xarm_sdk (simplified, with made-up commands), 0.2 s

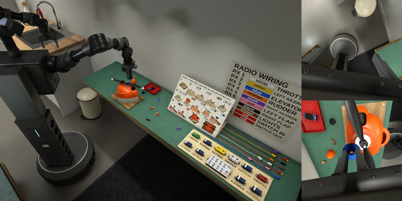R 123 -720 193, 0 0 -100, -78 62 0, 19. L 484 -41 289, 0 0 -100, 0 -100 0, 110. Base. Camera -1130 -773 1113, 72 -7 -69, -9 -100 0
right.set_servo_cartesian([122.7, -720.0, 192.9, -179.8, 0.0, -128.6])
right.set_gripper_position(148)
left.set_servo_cartesian([484.2, -40.9, 288.9, -179.9, 0.1, 0.0])
left.set_gripper_position(850)
base.move(0.0, 0.0, 0.0)

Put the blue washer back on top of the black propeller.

right.set_servo_cartesian([99.0, -701.1, 197.1, -180.2, 0.1, -128.4])
right.set_gripper_position(132)
left.set_servo_cartesian([483.8, -40.8, 289.2, -180.0, 0.0, 0.0])
